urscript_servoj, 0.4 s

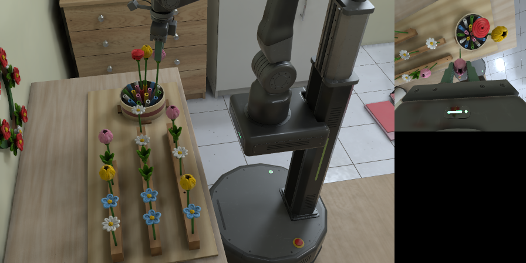R joints -5 6 97 -1 70 20, 427 -37 280, 12 0 -99, -26 -97 -3, 29. Torso joints 436. Base. Camera 505 1095 1030, -12 -71 -69, -98 17 0
servoj([-0.0834, 0.1045, 1.6898, -0.0090, 1.2240, 0.3483])
rq_move(188)
set_torso([0.436])
set_base([0.000, 0.000, 0.0000])

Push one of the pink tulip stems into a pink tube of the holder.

servoj([0.1194, 0.0735, 1.7548, 0.0202, 1.0877, 0.1339])
rq_move(194)
set_base([0.000, 0.000, -0.0001])
